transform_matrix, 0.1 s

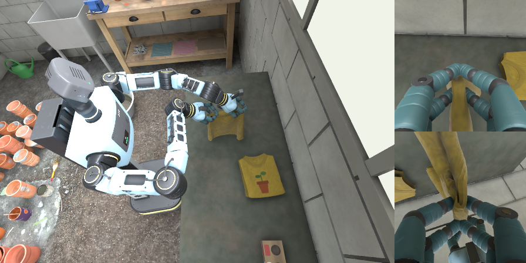R 537 30 1048, 73 17 -66, 6 95 32, 2, tips 18 -10 130, 19 9 130, -19 4 128, -19 -5 128. L 673 26 1049, 67 1 -75, -7 -100 -7, 0, tips 18 4 131, 19 -5 132, -19 -10 130, -19 7 130. Base. Camera 466 -496 1805, -2 51 -86, 98 -14 -11
right matrix: -0.682 0.065 0.728 0.537 0.274 0.946 0.172 0.030 -0.678 0.317 -0.663 1.048; gripper: 0.002; thumb: 0.018 -0.010 0.130; index: 0.019 0.009 0.130; middle: -0.019 0.004 0.128; ring: -0.019 -0.005 0.128
left matrix: 0.743 -0.067 0.666 0.673 -0.096 -0.995 0.007 0.026 0.662 -0.069 -0.746 1.049; gripper: 0.000; thumb: 0.018 0.004 0.131; index: 0.019 -0.005 0.132; middle: -0.019 -0.010 0.130; ring: -0.019 0.007 0.130
base: 0.000 0.000 0.000

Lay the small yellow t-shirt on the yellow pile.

right matrix: -0.682 0.046 0.730 0.565 0.297 0.929 0.219 0.021 -0.668 0.366 -0.647 1.047; gripper: 0.000; thumb: 0.018 0.016 0.114; index: 0.019 -0.028 0.102; middle: -0.019 -0.028 0.103; ring: -0.019 0.027 0.103
left matrix: 0.740 -0.052 0.671 0.702 -0.092 -0.995 0.024 0.020 0.666 -0.080 -0.741 1.048; thumb: 0.018 -0.024 0.111; index: 0.019 0.038 0.094; middle: -0.019 0.028 0.101; ring: -0.019 -0.029 0.101
